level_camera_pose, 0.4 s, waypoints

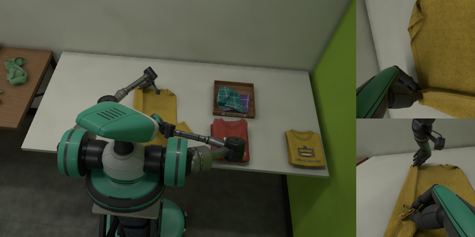R -146 1417 939, -72 69 8, 14 3 99, 0, tips 16 41 124, 22 54 126, 2 49 125, -12 47 122, -28 49 110. L -186 1427 1213, -69 72 7, -56 -47 -68, 0, tips 19 -46 124, 22 -57 127, 5 -46 125, -13 -47 121, -27 -49 109. Base. Camera 2262, 2 82 57, 100 -2 0
R464854485428569508514503599000t500500500i500500500m500500500r500500500l500500500 L454857553431572507444453432000t500500500i500500500m500500500r500500500l500500500 B500500500

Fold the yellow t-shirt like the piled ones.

R467854485420559509510498600001t505540476i497475487m503489493 L457857553431572507448457427000t502461477i497528487m500510494
